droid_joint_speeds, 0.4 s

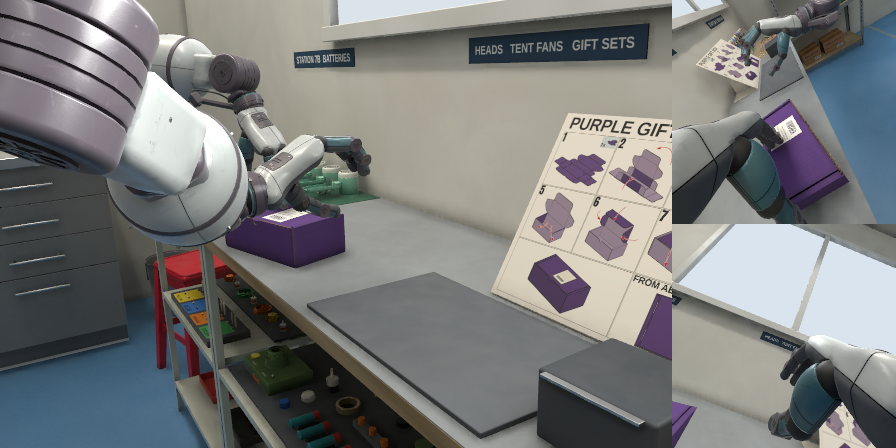R joints 120 64 -120 127 143 66 -52, 746 -220 164, 83 19 -53, 55 -8 83, 59, tips 21 18 153, 30 98 154, 6 98 155. L joints 122 45 -98 101 98 -55 -23, 732 95 108, 2 14 -99, -25 96 13, 119, tips 21 14 152, 30 -129 154, 6 -131 155. Torso joints 391. Base. Camera 283 -1086 368, 44 86 -26, 88 -47 -6

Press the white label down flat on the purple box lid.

[0.01, 0.00, 0.00, 0.00, 0.01, 0.00, 0.00, 0.50, 0.000, 0.000, 0.000, 0.000, 0.000, 0.000, 0.000, 0.000, 0.000, 0.04, 0.07, -0.07, 0.27, -0.12, 0.06, 0.23, 0.00, 0.000, 0.000, 0.000, 0.000, 0.000, 0.000, 0.000, 0.000, 0.000, -0.003, 0.000, 0.000, 0.000]
